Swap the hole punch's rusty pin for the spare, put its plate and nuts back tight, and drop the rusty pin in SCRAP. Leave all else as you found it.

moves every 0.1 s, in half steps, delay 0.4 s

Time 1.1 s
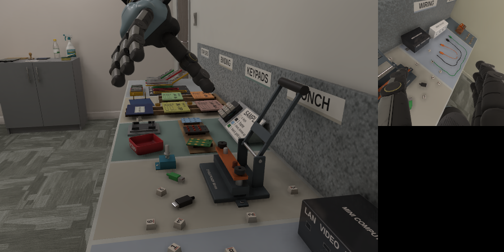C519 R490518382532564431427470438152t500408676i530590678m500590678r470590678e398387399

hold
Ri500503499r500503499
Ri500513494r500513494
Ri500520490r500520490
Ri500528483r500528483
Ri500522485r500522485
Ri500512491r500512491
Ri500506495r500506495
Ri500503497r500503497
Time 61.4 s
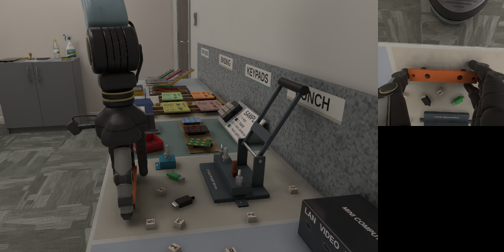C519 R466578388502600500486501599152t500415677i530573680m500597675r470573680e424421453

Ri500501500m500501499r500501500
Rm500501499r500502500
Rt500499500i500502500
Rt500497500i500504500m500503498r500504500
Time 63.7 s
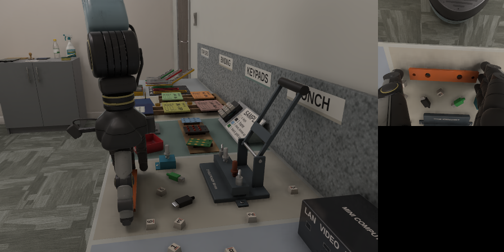C519 R466578388503600500486501599152t500399671i530598673m500599673r470599674e425422453

hold
hold
Ri500501500
Rt500501501i500505498m500498501r500504498
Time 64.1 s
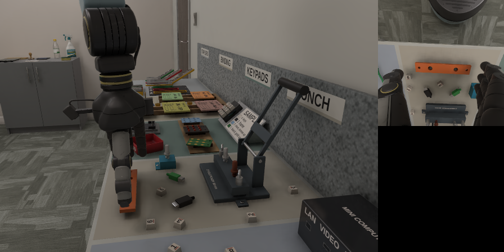C519 R466569388503600500486501599152t500399671i530598673m500599673r470599674e419416454

Rt500504503i500513493m500496503r500512493
Rt500506504i500515491m500493504r500517490
Rt500507504i500517489m500493504r500520487
Ri500512492r500514490
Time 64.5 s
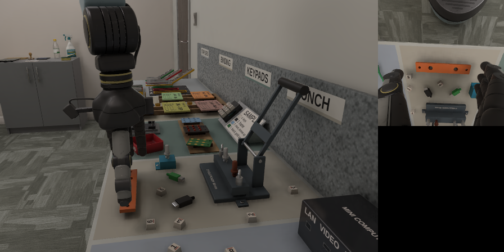C519 R466569388503600500486501599152t500399671i530599673m500599673r470599674e419416454

Rr500508494
Ri500506495r500504496
hold
R500498500t500502500m500497500
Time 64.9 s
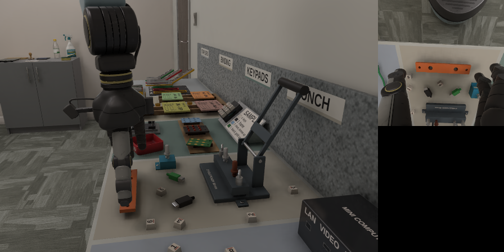C519 R466569388503600500486501599152t500405675i530617663m500592677r470619662e419416454

R500490500502496498500t500506500m500494500
R500482500503494493500t500509500m500491500r500501500
R502478498504492491500t500510500m500491500
R504476497504490491500t500510500m500490500
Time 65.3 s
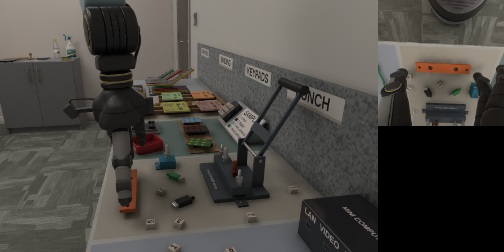C519 R466569388503600500486501599152t500407676i530624657m500591678r470624657e419416454

R508474498506488491500t500509500m500490500
R510472498508488490500t500507500m500489500
R514474499508488488500t500506499m500489500
R518478498508488488500t500506499m500489500
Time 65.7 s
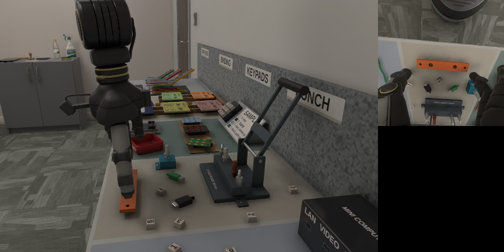C519 R466565388507600502481499598139t500417676i530624657m500580678r470626656e417412451

R522482499506488489500t500507499m500489500
R528484496506486489500t500508500m500489500
R530490498507486486500t500508500m500489500
R535494499507488486500t500509500m500489500
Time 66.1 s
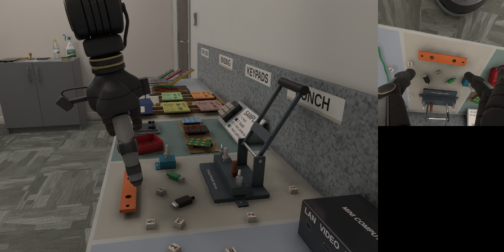C519 R469560388514599508473496596117t500426676i530624657m500566678r470625657e413405443

R536496499508488488500t500509500m500488500
R538498498508486488500t500509500m500488500
R540500498507486486500t500509500m500488500
R542500497507488486500t500509500m500488500
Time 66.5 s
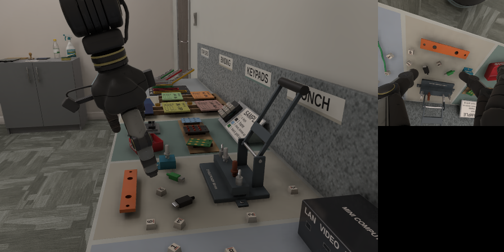C519 R475557388522597514463495593095t500434676i530624657m500553678r470625657e413402436

R540500498508488488500t500509500m500488500
R542500497506486489500t500510500m500488500
R540500498505486487500t500511500m500489500
R541500500507488486500t500512500m500495500
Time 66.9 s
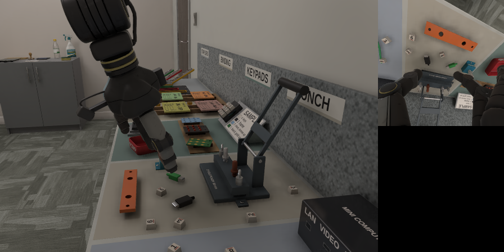C519 R483557388528593522454494588071t500444676i530624657m500539678r470625657e416403430

R540500496507488486500t500512500m500496500
R542500495507486486500t500512500
R540502498508486488500t500512500
R541502500508488488500t500505500m500498500
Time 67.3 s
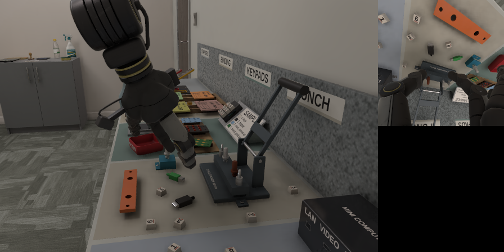C519 R492557387533590529445494583046t500455676i530624657m500525678r470625657e421405425

R540500498507488486500t500503499i500498502m500493498r500499501
R540500498507488486500t500502500i500501500m500500499r500499500
R542500497508488488500t500505500m500502500e529526480
R543502499508486488500r500501499
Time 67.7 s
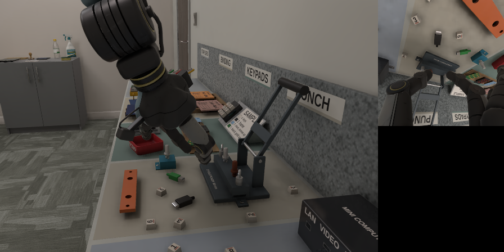C519 R501557387538585537437495577031t500469676i530624657m500523678r470625657e426409419

R539504502505486487500t500502500i500499501m500498500r500503497
R535504503506488489500t500506498i500495504m500489497r500501499
R529506504506492491500t500502500i500499500m500499500r500504497
R526506509506492491500i500501499m500504501
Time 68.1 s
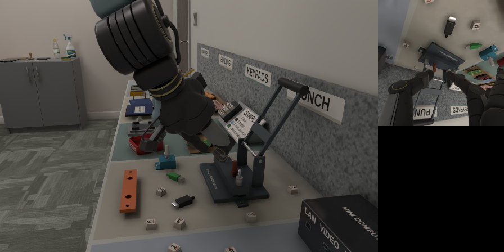C519 R510557387541580545430496571026t500472676i530625656m500522677r470620661e431414414

R525508511
R523508512
R519510514
R515508513
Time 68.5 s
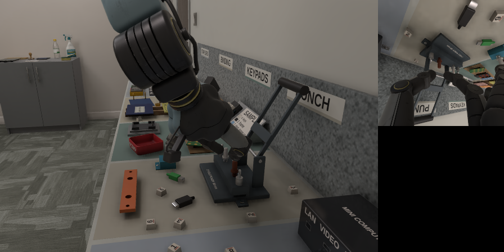C519 R517558388543575551424499565018t500476675i530622659m500517677r470621660e436419410

R510506510
R508506509
hold
hold
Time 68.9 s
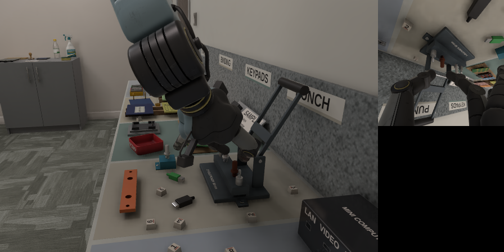C519 R521560391543573552423500564023t500475676i530625657m500522678r470625657e439422409

hold
hold
hold
R498516502
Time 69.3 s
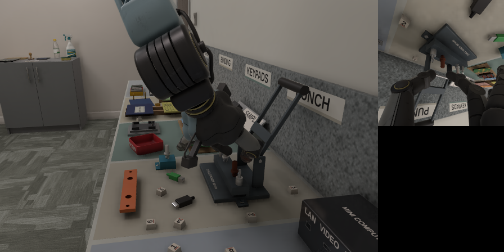C519 R523561392543573552423500564023t500475676i530625657m500522678r470625657e440423410

R499534504
R499538504
R500528502
R498514500
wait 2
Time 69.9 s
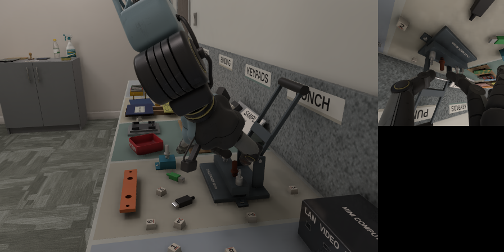C519 R523564393543573552423500564023t500475676i530625657m500522678r470625657e441425410

Rt500502500m500499500
Rt500505500m500495500
hold
Rt500505500m500495500
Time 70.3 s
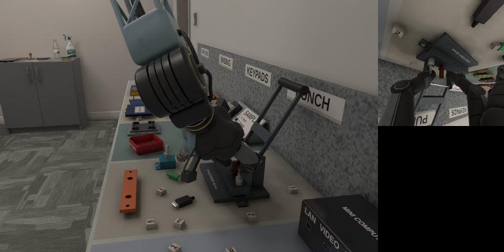C519 R522568393544573552423500564023t500475676i530625657m500522678r470625657e443428410

Rt500505500m500495500
Rt500505500m500495500
Rt500505500m500495500
Rt500505500m500500499
Rt500505498i500499501m500492497r500499501
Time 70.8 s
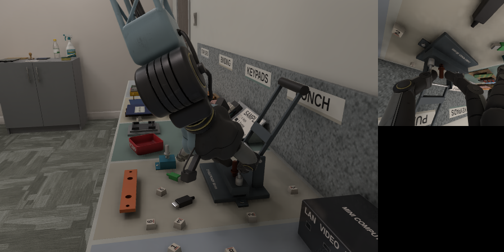C519 R522568393544573552423500564015t500480676i530625657m500518678r470625657e443428410

Rt500516492i500494505m500475488r500494505
Rt500525487i500493506m500461478r500493506
Rt500521489i500492506m500467482r500492506
Rt500515493i500492506m500476488r500492506
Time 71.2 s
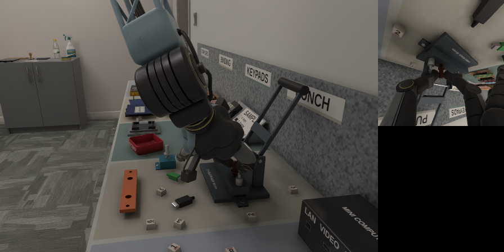C519 R523568393544573552423500564008t500484677i530625657m500515678r470625657e443428410

R500498500t500511495i500492506m500481492r500492506
Ri500492505r500492505
Ri500492505r500492505
Ri500492505r500492505
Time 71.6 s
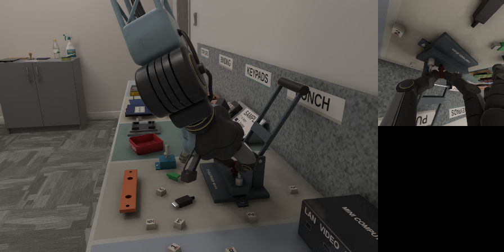C519 R523568393543573552423500564005t500485675i530616664m500513677r470616664e443428410

Ri500492505r500492505
Ri500492505r500492505
Ri500492504r500493503
hold
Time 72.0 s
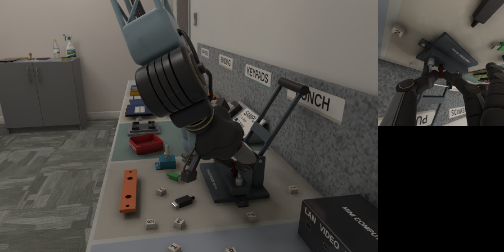C519 R523568393543573552423500564005t500484676i530607670m500513678r470607670e443428410

hold
R500492500i500498501r500498501
R500486500
R500480500t500513494m500479490
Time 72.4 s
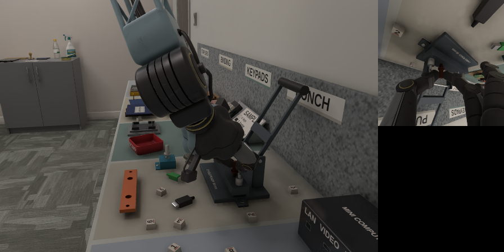C519 R523568393543573552423500564005t500484676i530598675m500513678r470597675e443428410

R500478498t500516492m500475487
R500476498t500519491m500471485
R500476498t500522489m500467481
R498478498t500524488m500464479
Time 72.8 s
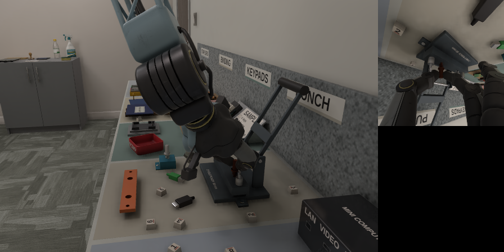C519 R523566393543573552423500564005t500484676i530595676m500513678r470595676e442427410

R496482499t500526486m500460475
R485478499498498500500
R473472499496498503500
R453464512495496503500t500521489i500498501m500467481r500498501
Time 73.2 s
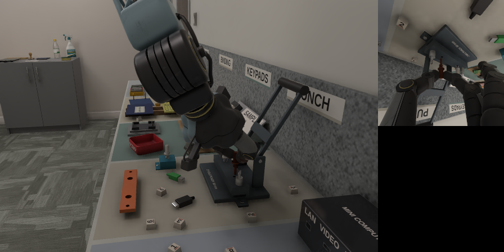C519 R523562393544573552423500564004t500485675i530595676m500513677r470595676e440424410

R439464529493496506500t500516493i500496502m500474487r500494502
R428474556491494508500t500512495i500496501m500479491r500495502e447450550
R425488575489494508500t500515493i500499500m500475487r500499500
R428498586491494508500t500518491i500501499m500471484r500503499
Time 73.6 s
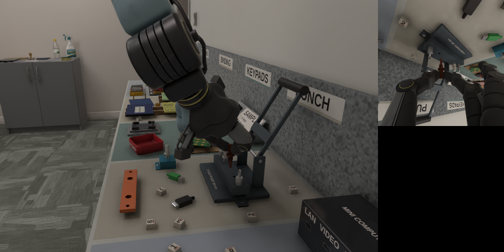C519 R519557393542574551423500563004t500485675i530595676m500513677r470595676e437420411

R427500584491494508500t500521490i500503499m500467482
R427500582491494508500t500524488m500464479
R428500586489494508500t500526486m500460475r500502499
R426498587489494508500
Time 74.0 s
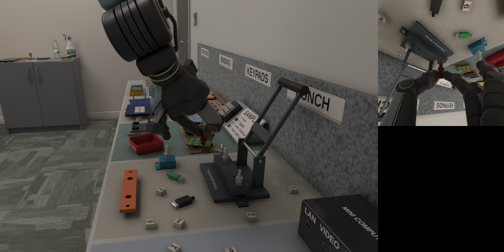C519 R504553405537579548420501560005t500485675i530591678m500513677r470591678e426409420

R426498585491494508500
R427500584491494508500t500523488m500464479
R429500584491494508500t500520490m500467482r500499500e439474539
R431506582489494508500t500518492i500499500m500471485e445480540
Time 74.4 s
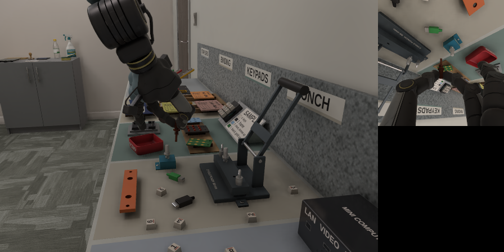C519 R489553422532584544418501557004t500485675i530594677m500513677r470594677e414401429

R436514574491494508500t500513495i500498501m500478490r500498501e459488537
R452530555495496505500t500511496i500499500m500481492
R470546535496498503500t500511495r500500501
R487546515t500513494i500501499m500479490r500501500
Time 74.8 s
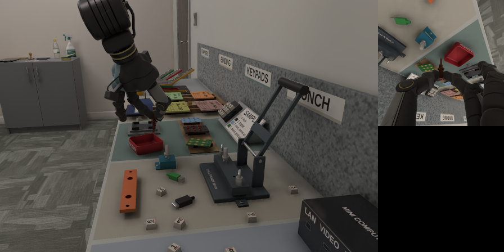C519 R471553441525589538415501553004t500485675i530594677m500513677r470593676e398393439

R495536507t500512495m500481491
R500518498t500513494m500479490r500501499
R500506498t500512495i500501500m500481491
hold
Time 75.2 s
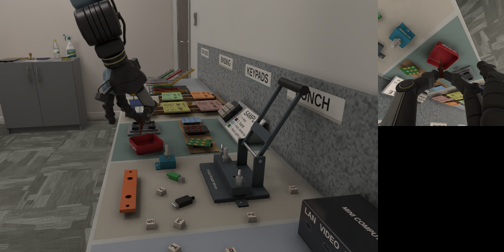C519 R464560449523591536415501552005t500485675i530592677m500513678r470593677e397395444

hold
R505516505
R510532508
R507536507
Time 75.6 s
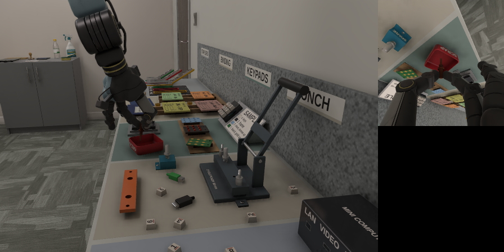C519 R464563450522591536414500552005t500485675i530594676m500513678r470594676e401398446

R502526502t500509497m500485494
R500512498t500503499m500495498
R500506498t500499500m500501500
hold
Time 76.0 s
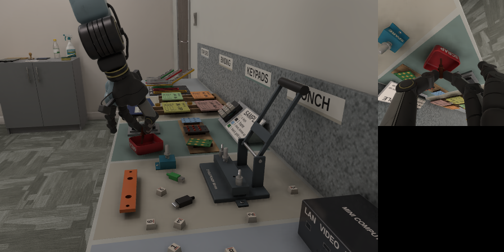C519 R465568451522591536414500552005t500485675i530594676m500513678r470594676e404400448

Rt500499500
Rm500500499
Rt500497499m500502499
Rt500493500i500510495m500507500r500510495
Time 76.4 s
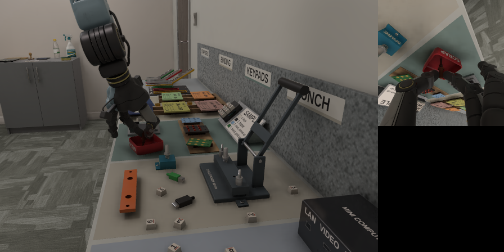C519 R465570451522591536414500552008t500483676i530594676m500515678r470594676e406403450

Rt500492499i500517491m500508500r500519489
Rt500494500i500517490r500520488
Rt500497500i500516489m500502500r500519488
Ri500515489r500513491
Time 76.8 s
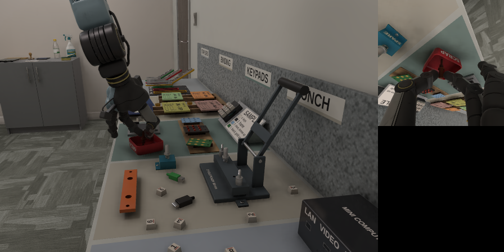C519 R465570451522591536414500552011t500481676i530594676m500516677r470595676e407403450

Rr500508494
Ri500507495r500504497
hold
hold
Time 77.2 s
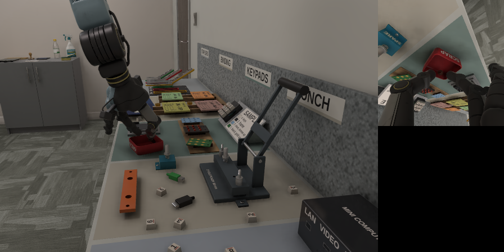C519 R465570451522590536414500552025t500475675i530615665m500523678r470618662e407403450

Ri500501499r500502498
R500490500502500500500i500502498
R500474498504502497500
R505460487509504494500
